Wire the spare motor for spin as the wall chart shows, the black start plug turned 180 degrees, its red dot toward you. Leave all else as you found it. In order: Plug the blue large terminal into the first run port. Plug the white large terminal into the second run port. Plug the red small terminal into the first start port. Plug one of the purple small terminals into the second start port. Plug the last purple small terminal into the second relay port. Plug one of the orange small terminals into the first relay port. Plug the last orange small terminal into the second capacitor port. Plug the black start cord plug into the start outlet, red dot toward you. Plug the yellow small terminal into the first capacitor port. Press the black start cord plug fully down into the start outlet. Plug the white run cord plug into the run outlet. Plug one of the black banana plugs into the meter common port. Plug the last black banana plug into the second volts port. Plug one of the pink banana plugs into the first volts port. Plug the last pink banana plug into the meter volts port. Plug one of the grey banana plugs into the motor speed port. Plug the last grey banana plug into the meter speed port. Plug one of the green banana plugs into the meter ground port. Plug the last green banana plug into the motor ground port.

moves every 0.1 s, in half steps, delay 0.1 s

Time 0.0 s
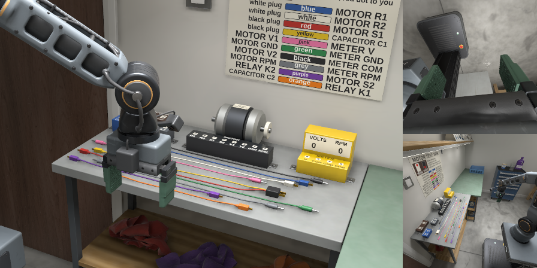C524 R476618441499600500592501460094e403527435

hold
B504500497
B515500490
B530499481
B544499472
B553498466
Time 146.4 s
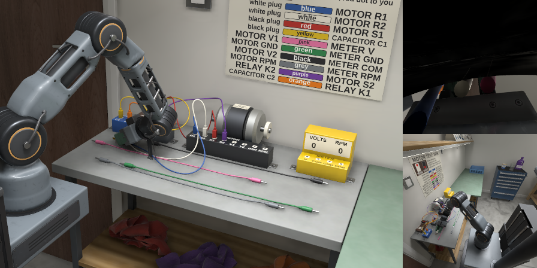C524 R443670611432553550440499420025e441574554

R513398504493498490500
R512384516488496484500
R509376527484496477500
R505378535479496471500
R506386545475494464500
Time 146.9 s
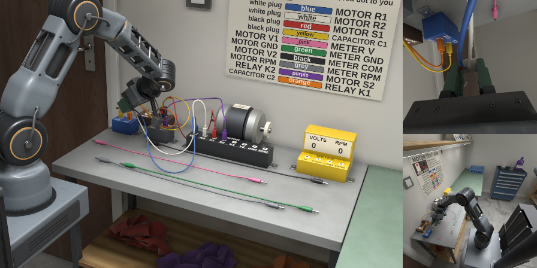C524 R446638616442570541443500418025e426558544

R508398559470492454500
R512428568464492444500
R514462575460490436500
R517494578459490434500
R520516576462490431500
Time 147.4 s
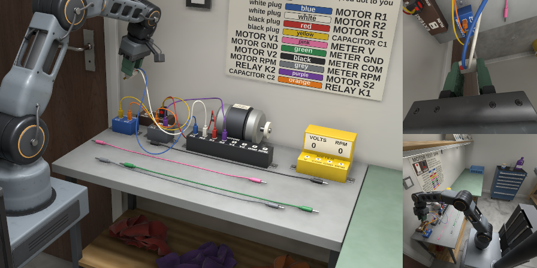C524 R449622632479597512450500414025e419559550

R520546574462490429500
R521572571466490432500
R520592560471492442500
R520600545478494454500
R521596529486494471500
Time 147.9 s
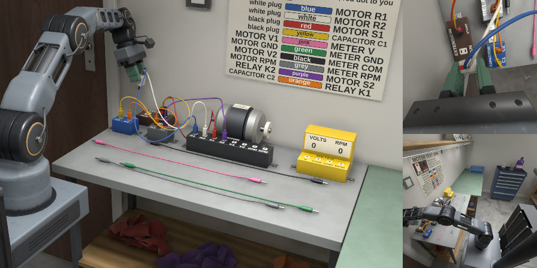C524 R454637650537591482456500410025e414580576

R518586518490496483500
R517572507
R513560504499500498500
R510536501
hold
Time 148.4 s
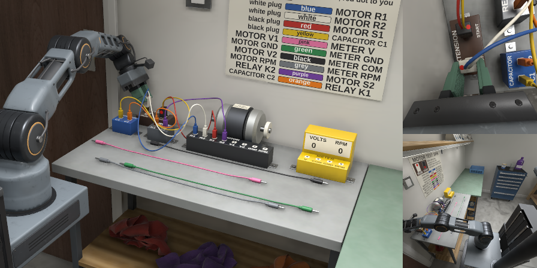C524 R458656654548585478458500409025e414597585

hold
hold
hold
R500506500
R500512500
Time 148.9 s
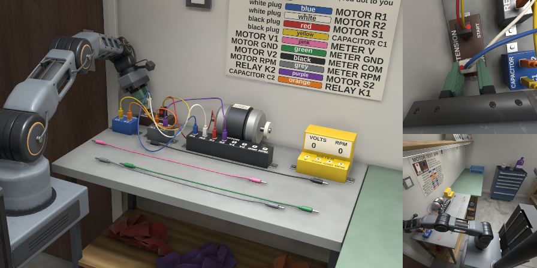C524 R458657654548585478458500409025e414597584

R500512500
R500508500
R498506499
hold
hold
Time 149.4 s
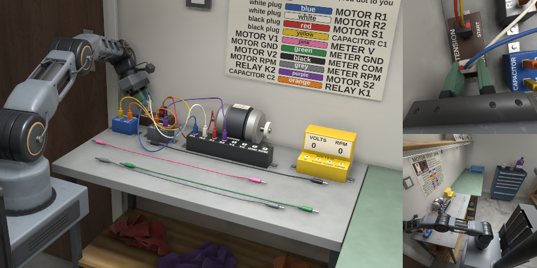C524 R458659654548585478458500409025e414598585

R500510500
R500520500
R500526500
R500530500
R500534500501498504500
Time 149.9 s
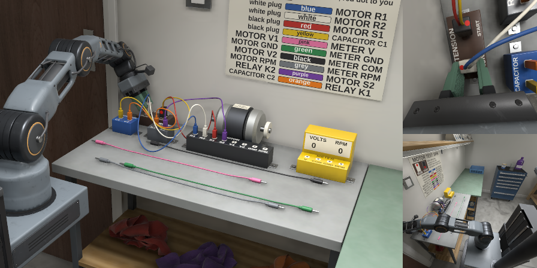C524 R458660654549585478458501409025e414599585

R500542500502498509500
R500546500502500509500
R498548499502500509500
R498550499
R498548499
R500534500500500508500
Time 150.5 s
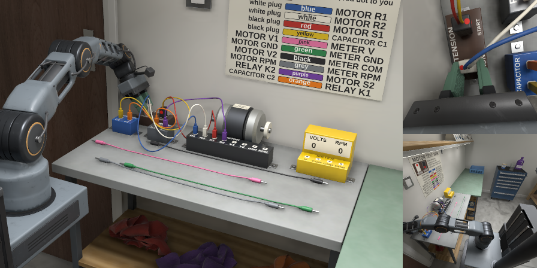C524 R458662654549585479459501409025e414599586

R500518500498500506500
R501506498499500504500
R501498498499500502500
R501496498
hold
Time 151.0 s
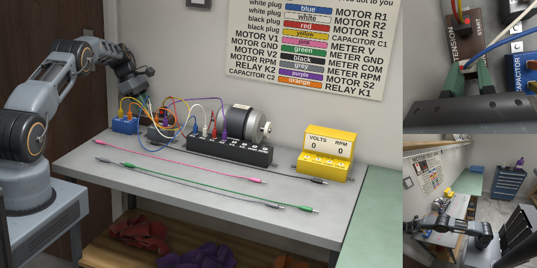C524 R458662654548585478459500409025e414599585

hold
R500496500500500500510
R498496499500500500508
hold
hold
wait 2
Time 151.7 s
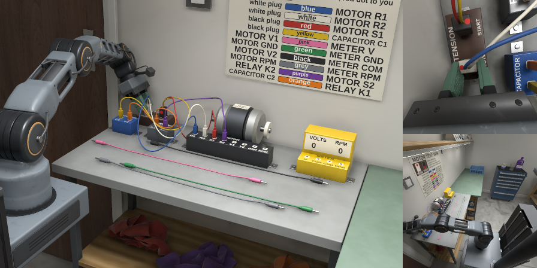C524 R458661654548585479459500409033e414598585

R493488504
R476462510499500502500
R461430512504500509500
R455404512507500519500
R459386505513498529500
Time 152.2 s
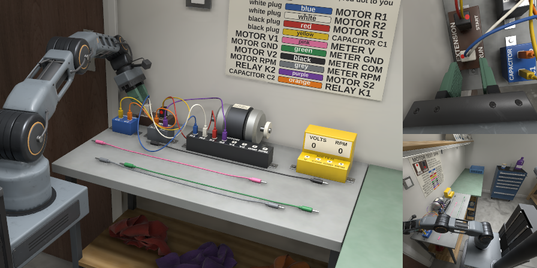C524 R452651656544587480459500409033e412594584

R469384493517494540500
R491398474516478546500
R519426456513456541500
R541460445507438533500
R553484440501430525500
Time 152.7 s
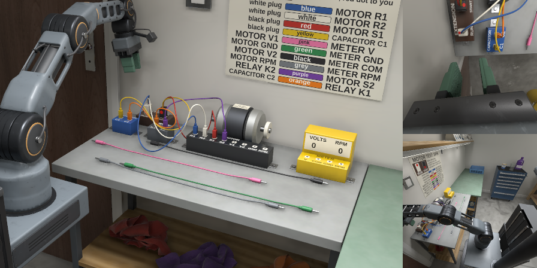C524 R449627652516599496475500403033e415577573

R559498440499428518500
R561500439497426516500
R564498437494424513500
R565500440493424510500
R567500440493424509500
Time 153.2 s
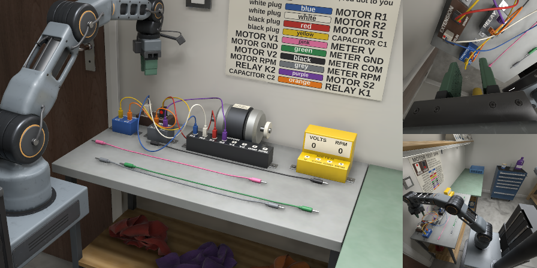C524 R464624635498600499541500409033e424569562

R570500439492424506500
R571500441493424504500
R570500443491422504500
R570500443491422504500
R572500446491424502500
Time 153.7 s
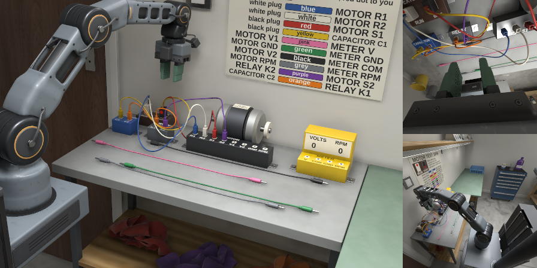C524 R485624618496599488593500464033e434571558

R573500448489424501500
R572498452486424498500
R572498454483424495500
R569498455479426492500
R567498457476428489500
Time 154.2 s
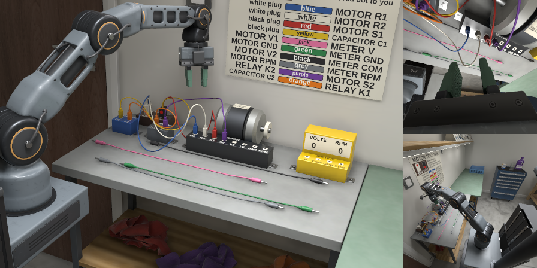C524 R504624604508597477594499533033e440574556

R564500460475428485500
R561498463475430478500
R558496465476432474500
R548496470482440476500
R535498479487454480500
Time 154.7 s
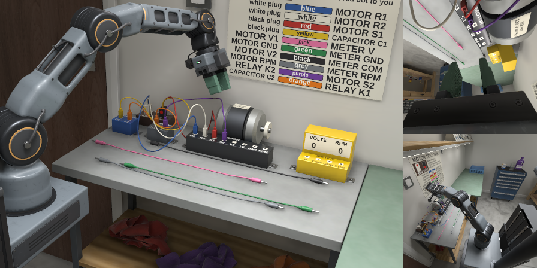C524 R519624595538588471560500580033e439570552

R522500488494472486500
R509500496498488493500
hold
hold
hold
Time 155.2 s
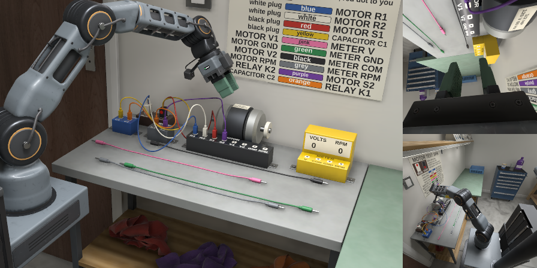C524 R525623591553582477540500592033e436566548

B499500502
B495500509
B490500518
B485500529
R498500501 B481499538
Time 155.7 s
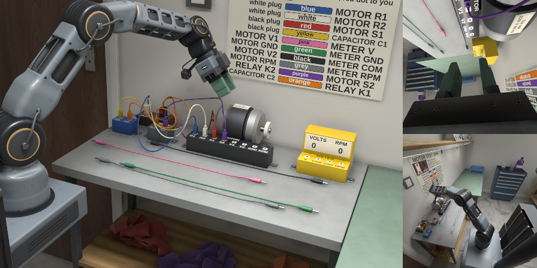C524 R522623593553582478538500592033e434566547

R498500501 B476499547
B471499553
R499498498500498500500 B467498559
B464498567
R498500501 B462497572
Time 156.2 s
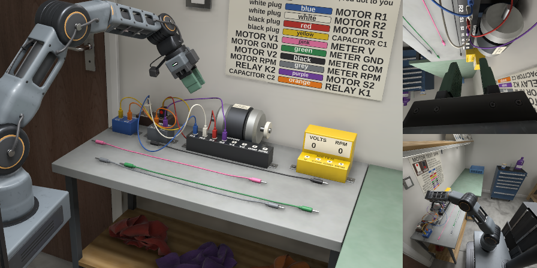C524 R498623602556582488521500598033e420566541

B459497576
B457497579
B456497579
B456496582
B456496582
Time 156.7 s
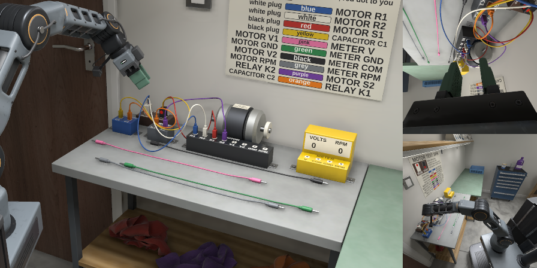C524 R458623607557582505492500600033e401566526

B456496580
B457497575
B459497573
B462497569
B466497564
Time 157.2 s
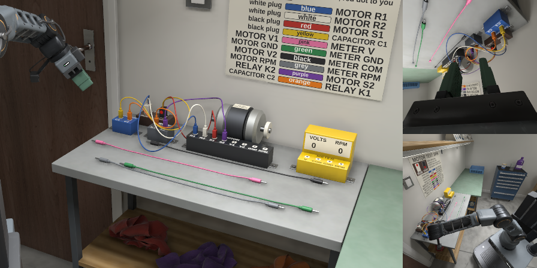C524 R418623599554582521463500593033e386566506

B469498556
B473498548
R502500501 B477498541
B482499534
B486499524
